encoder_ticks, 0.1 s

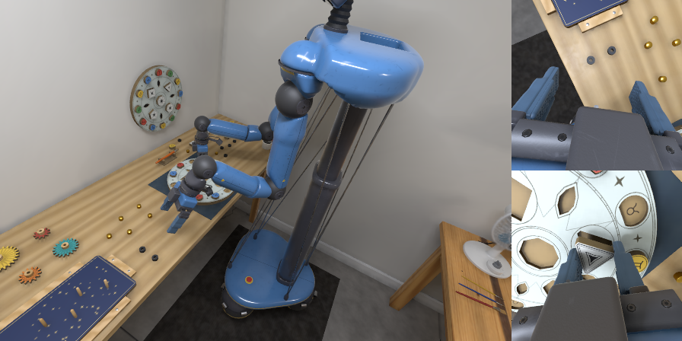R joints -28 18 82 0 -100 -8, 495 0 53, 0 0 -100, 58 -82 0, 42. L joints 44 -7 133 -1 -94 1, 356 487 187, 36 38 -85, 72 -70 0, 94. Torso joints 774. Base. Camera -11 982 880, 17 -78 -61, -94 -32 15
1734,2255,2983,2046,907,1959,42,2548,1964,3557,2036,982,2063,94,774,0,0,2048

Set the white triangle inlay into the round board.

1735,2254,2974,2046,917,1959,29,2548,1963,3558,2036,982,2063,94,774,0,0,2048
